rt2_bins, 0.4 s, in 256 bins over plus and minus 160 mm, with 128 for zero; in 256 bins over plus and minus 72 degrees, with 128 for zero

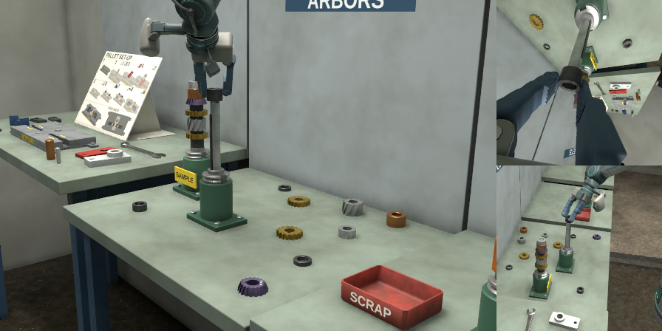R 659 -24 308, 30 57 -76, -89 46 0, 34. Base. Camera 144 -1200 473, 45 86 -26, 89 -47 0

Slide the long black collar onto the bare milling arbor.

0 128 128 108 128 128 128 185 128 128 128
